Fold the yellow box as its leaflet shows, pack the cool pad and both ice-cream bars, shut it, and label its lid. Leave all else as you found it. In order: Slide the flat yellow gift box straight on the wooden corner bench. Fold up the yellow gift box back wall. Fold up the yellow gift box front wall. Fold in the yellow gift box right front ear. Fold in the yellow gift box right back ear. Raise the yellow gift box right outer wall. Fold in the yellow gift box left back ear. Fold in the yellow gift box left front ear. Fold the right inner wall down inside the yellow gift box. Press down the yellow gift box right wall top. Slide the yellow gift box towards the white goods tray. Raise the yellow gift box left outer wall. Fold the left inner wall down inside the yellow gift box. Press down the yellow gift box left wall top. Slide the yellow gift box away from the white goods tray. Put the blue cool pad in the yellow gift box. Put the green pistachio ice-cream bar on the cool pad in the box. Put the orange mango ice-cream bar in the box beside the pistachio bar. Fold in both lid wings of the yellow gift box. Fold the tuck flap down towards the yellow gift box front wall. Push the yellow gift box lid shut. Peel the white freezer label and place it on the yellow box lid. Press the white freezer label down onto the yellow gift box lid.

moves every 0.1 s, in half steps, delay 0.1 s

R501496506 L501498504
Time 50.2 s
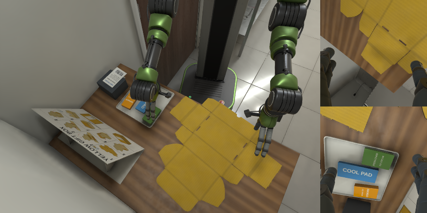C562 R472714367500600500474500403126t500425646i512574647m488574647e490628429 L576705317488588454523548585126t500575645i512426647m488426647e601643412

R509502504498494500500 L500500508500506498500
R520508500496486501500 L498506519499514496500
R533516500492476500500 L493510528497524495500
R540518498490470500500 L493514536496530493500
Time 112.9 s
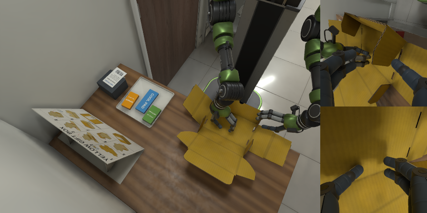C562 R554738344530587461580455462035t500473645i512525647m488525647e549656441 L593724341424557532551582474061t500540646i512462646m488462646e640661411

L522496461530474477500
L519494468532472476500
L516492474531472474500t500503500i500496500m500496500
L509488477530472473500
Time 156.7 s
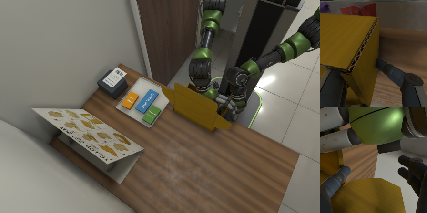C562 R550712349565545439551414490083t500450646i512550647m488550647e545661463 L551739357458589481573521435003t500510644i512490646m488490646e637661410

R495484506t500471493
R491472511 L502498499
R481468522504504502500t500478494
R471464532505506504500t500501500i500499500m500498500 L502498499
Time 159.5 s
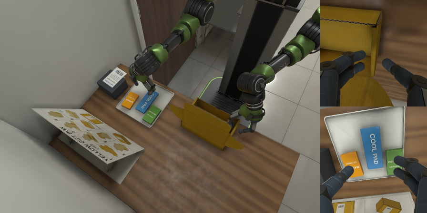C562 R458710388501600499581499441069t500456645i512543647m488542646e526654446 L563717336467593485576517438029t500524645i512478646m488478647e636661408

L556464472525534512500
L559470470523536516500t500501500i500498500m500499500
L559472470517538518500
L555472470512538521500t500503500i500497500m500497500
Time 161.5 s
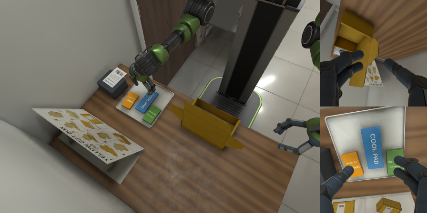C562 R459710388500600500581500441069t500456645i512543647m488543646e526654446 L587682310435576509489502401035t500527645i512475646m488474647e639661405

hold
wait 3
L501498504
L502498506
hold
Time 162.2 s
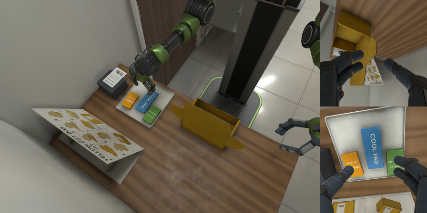C562 R459710388500600500581500441069t500456645i512543647m488542646e526654446 L587682309435576508488500401035t500527645i512475646m488474647e639661406

hold
hold
R501500502 L501500502
R501510502e499510498 L501508502e501510497
R501526502e499526498 L501524502e501528497
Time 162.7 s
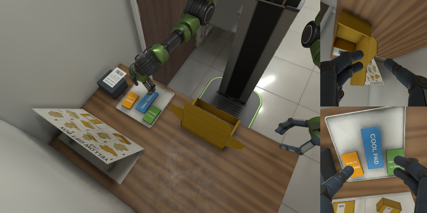C562 R459710388500600500581500441069t500456645i512543647m488543646e526655446 L587682310435576508488500401035t500527645i512475646m488474647e639661406

R499544503e499542498 L501544502e499544498
R499558503e499552498 L501558502e500552500
R501562502e499554498 L501564502e500554500
R501558502e499554498 L501558502e500554500
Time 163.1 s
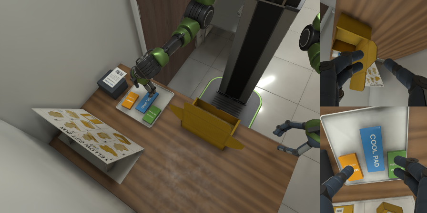C562 R458718388500600500581500441069t500456645i512543647m488543646e526662445 L587689310435576508488500401035t500527645i512475646m488474647e639669406

R501544502e499554498 L501544502e499554496
R501526502e499538498 L501526502e499540496
L501510502
hold
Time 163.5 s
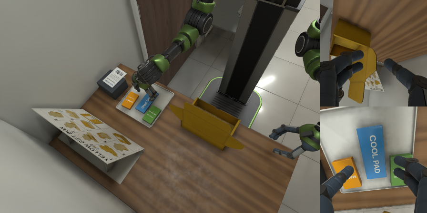C562 R458725388500600500581500441069t500456645i512543647m488543646e526669446 L587697310435575508489500401035t500527645i512475646m488474647e639676406

hold
hold
R510514515501496502500
R517530525501492502500
R519550528501490502500
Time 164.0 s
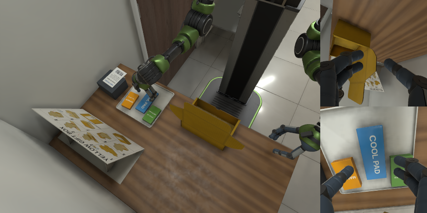C562 R459726389500600500581500442069t500456645i512543647m488543646e528670447 L587697310435576508488500401035t500527645i512475646m488474647e639676406

R513558520
R508558512
R503550505
R501538502
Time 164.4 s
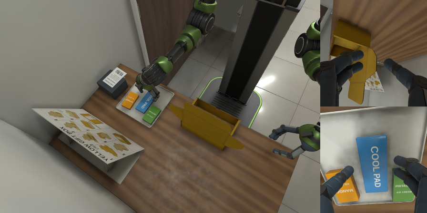C562 R461736392499600501583501445069t500456645i512543647m488543646e529671449 L587697310435576508488500401035t500527645i512475646m488474647e639676406

R501528502
hold
hold
hold
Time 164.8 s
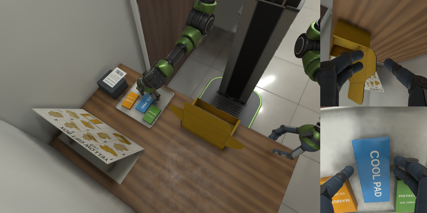C562 R461740392499600501583501445069t500456645i512543647m488543646e529671449 L587697310435576508488500401035t500527645i512475646m488474647e639676406

R499500503t500504500i500496500m500496500
Rt500505500i500495500m500495500
Rt500505500i500495500m500495500
Rt500505500i500495500m500495500
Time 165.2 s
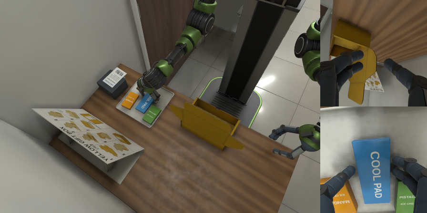C562 R461740392499600501583501445061t500460645i512539647m488539647e529671449 L587697310435576508488500401035t500527645i512475646m488474647e639676406

Rt500505500i500495500m500495500
Rt500505500i500495500m500495500
Rt500501500i500499500m500499500
Rt500504500i500498500m500497500
Rt500507499i500495499m500495499
Rt500510498i500493499m500493499
R501498502t500509498
R501490502t500509498i500492499m500492499
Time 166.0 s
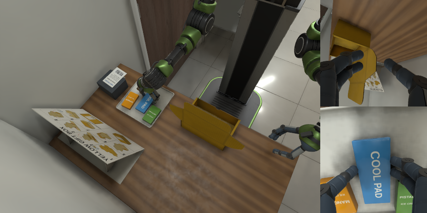C562 R461740392499600501583501445053t500465645i512536647m488535647e529671449 L587697310435576508488500401035t500527645i512475646m488474647e639676406

R501482502
R501464502
R501452502
R501444502
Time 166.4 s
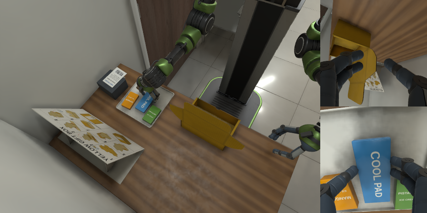C562 R461736392499600500583501445053t500465645i512535647m488535647e529671449 L587697310435576508488500401035t500527645i512475646m488474647e639676406

R503448501
R501462502
hold
R501492502
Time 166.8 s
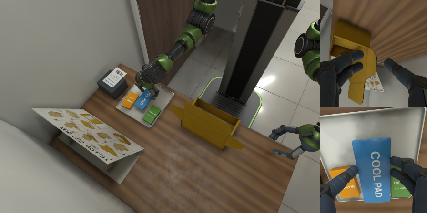C562 R461729392499600500583501445053t500465645i512535647m488535647e530672450 L587697310435576508488500401035t500527645i512475646m488474647e639676406

hold
hold
R513482501499490498500
R527464501498480497500
R542446501498468494500
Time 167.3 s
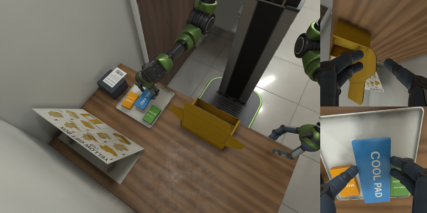C562 R463727392500600500586500448053t500465645i512535647m488535647e531672451 L587697310435576508488500401035t500527645i512475646m488474647e639676406

R553436500498458494500
R565438499498454494500
R574448498498452494500
R584464499498452494500
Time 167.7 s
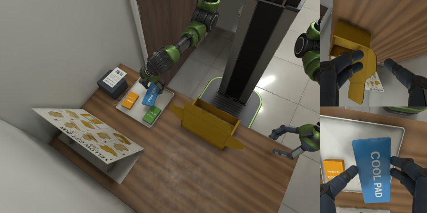C562 R472717391503600500596497471053t500465645i512535647m488535647e536674456 L587697310435576508488500401035t500527645i512475646m488474647e639676406

R591476499498452494500
R595484498499452496500
R596486495499450496500
R590490483499450496500
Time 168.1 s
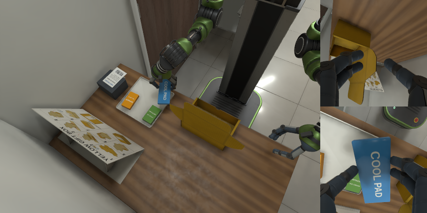C562 R488714391506600501600494498053t500465645i512535647m488535647e543676464 L587697310435576508488500401035t500527645i512475646m488474647e639676406

R585492469498450497500
R579496453499452498500
R574498442497452499500
R573500436497452499500
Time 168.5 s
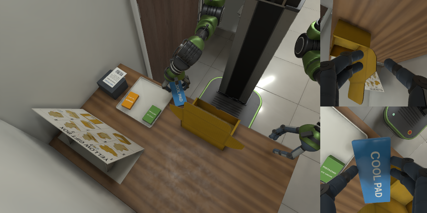C562 R501713384506600503596493526053t500465645i512535647m488535647e545676466 L587697310435576508488500401035t500527645i512475646m488474647e639676406

R572500434497452499500
R572498434497452502500
R572498434497452502500
R572498434495452503500
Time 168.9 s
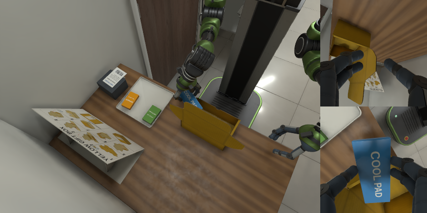C562 R513714373504600503585495552053t500465645i512535647m488535647e545676462 L587697310435576508488500401035t500527645i512475646m488474647e639676406

R572498434495452503500
R572500434495452503500
R570502436495454503500
R560512440495462503500
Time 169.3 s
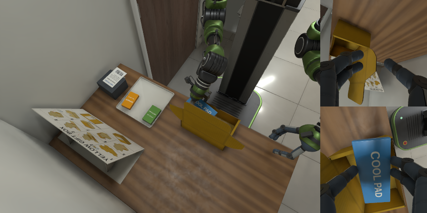C562 R525714361501600502568498573053t500465645i512535647m488535647e546675457 L587697310435576508488500401035t500527645i512475646m488474647e639676406

R551526446495470503500
R534544458
R522558468
R509568482
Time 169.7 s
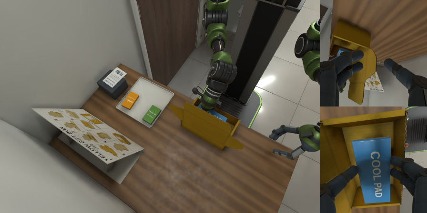C562 R532720353499600501558500582053t500465645i512535647m488535647e547674453 L587697309435575508488500401035t500527645i512475646m488474647e639676406

R504572492
R500574500
R499572503
R499562503
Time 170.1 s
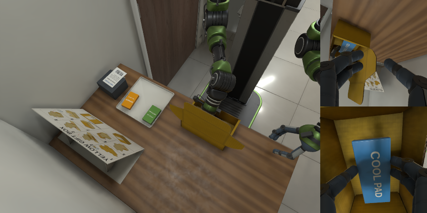C562 R532732352500600500558500582053t500465645i512535647m488535647e547674453 L587697309435575508488500401035t500527645i512475646m488474647e639676406

R499550503
R499536503
R499526503t500506499i500494499m500494499
R499514503t500502500i500498500m500498500
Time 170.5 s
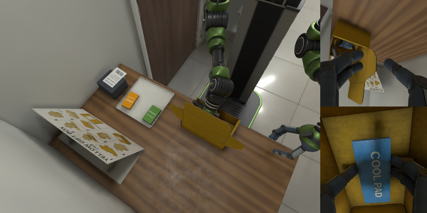C562 R532740352500600500558500582053t500465645i512535647m488535647e547674452 L587697309435575508488500401035t500527645i512475646m488474647e639676406

Rt500499500i500501500m500501500
Rt500498500i500502500m500502500
Rt500497500i500504500m500504500
Rt500497500
L499498503
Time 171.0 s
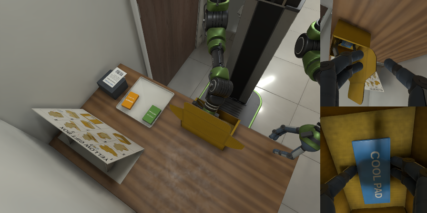C562 R532741352500600500558500582059t500462645i512538647m488538647e547674452 L587697310435575508488500401035t500527645i512475646m488474647e639676406

Rt500498500i500501500
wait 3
R499492503
R499480503
R499458503
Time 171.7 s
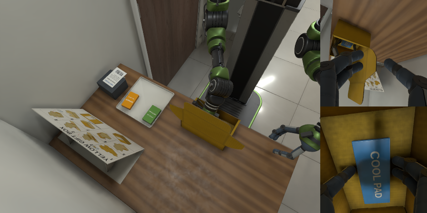C562 R532740352500600500558500582063t500459645i512540647m488540647e547674452 L587697310435575508488500401035t500527645i512475646m488474647e639676406

R501436502
R501414502
R501402502
R501406502
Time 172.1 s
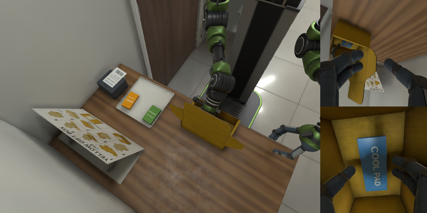C562 R532728352500600500558500581063t500459645i512540647m488540647e547674453 L587697310435575508488500401035t500527645i512475646m488474647e639676406

R498418504
R485446517502508499500
R471470532505518497500t500498500i500502500m500502500
R453486551505532494500
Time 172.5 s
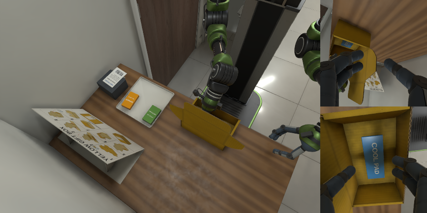C562 R530717354500600500561500579064t500459645i512540647m488540647e547674453 L587697310435575508488500401035t500527645i512475646m488474647e639676406

R441492562505540494500t500500501i500501500m500501500
R432492570505546494500i500499500m500499500
R430494574505548494500t500499500i500501500m500501500
R430492574504548495500
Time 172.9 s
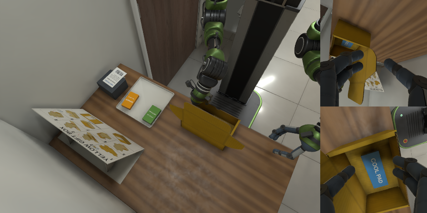C562 R520716364505600503578495562065t500458646i512541647m488541647e545675458 L587697310435575508488500401035t500527645i512475646m488474647e639676406

R430494574504548495500t500500499i500499500m500499500
R430494574505548497500t500501500i500499500m500499500
R431494573503548498500t500499500i500501500m500501500
R432494575503548498500t500499500i500501500m500501500
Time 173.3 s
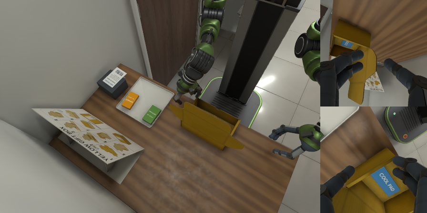C562 R508715376509600503592491538065t500458645i512541647m488541647e545676462 L587697310435575508488500401035t500527645i512475646m488474647e639676406

R431494573503548501500t500500501i500501500m500500499
R431494566503548501500t500501500i500499500m500499500
R431498552504548502500t500499500i500501500m500501500
R430508518502548503500t500499500
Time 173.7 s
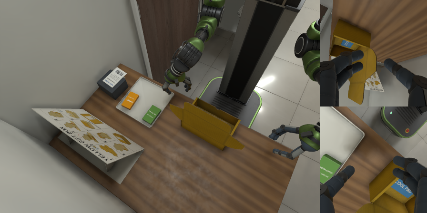C562 R497714387509600501599490512066t500458646i512541647m488541646e544676465 L587697310435575508488500401035t500527645i512475646m488474647e639676406

R429516485502548503500m500501500
R427524460502548506500
R428526447502548506500
R427528443502548506500t500501500
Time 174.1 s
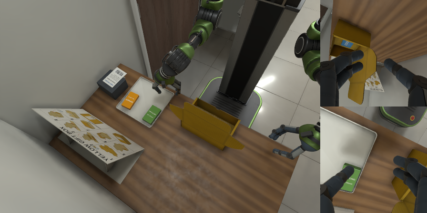C562 R485718382508600500598492484068t500457646i512542647m488542646e538674455 L587697310435576508488500401035t500527645i512475646m488474647e639676406

R428526440500548507500
R429526442501548509500
R430526443502548511500
R436522449502542511500
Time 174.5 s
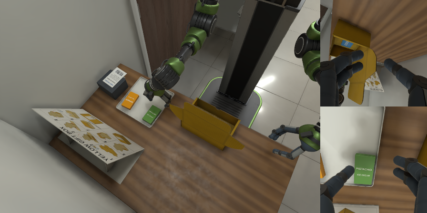C562 R473723372504600500590497457067t500457646i512542647m488542646e529668440 L587697310435576508488500401035t500527645i512475646m488474647e639676406

R446518457501536509500
R466510472
R484504487499512503500
hold
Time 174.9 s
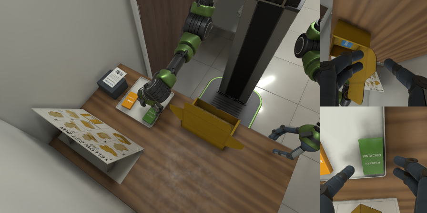C562 R466725366500600500583500444067t500457646i512542647m488542646e524663431 L587697309435576508488500401035t500527645i512475646m488474647e639676406

hold
hold
hold
R499514503
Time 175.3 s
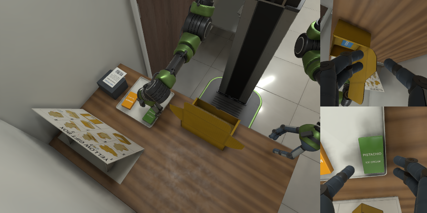C562 R465725366500600500582500443067t500457646i512542647m488542646e523663431 L587697310435575508488500401035t500527645i512475646m488474647e639676406

R499530503
R498548504
R498554504
R498550504
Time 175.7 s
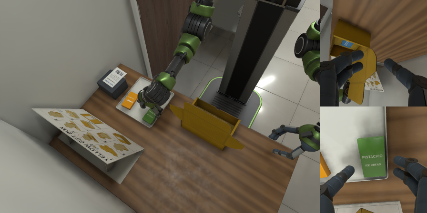C562 R465732366500600500582500443067t500457646i512542647m488542646e523662430 L587697310435576508488500401035t500527645i512475646m488474647e639676406

R498542504498498501500
R493528507
R490518510
R486512512500500500500
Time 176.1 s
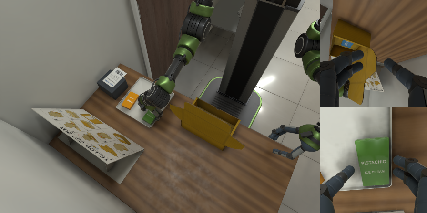C562 R464738367500600500583500444067t500457646i512542647m488542646e522661430 L587697310435576508488500401035t500527645i512475646m488474647e639676406

R488510511
R490510510
R493508507i500499500
R496506505m500499500
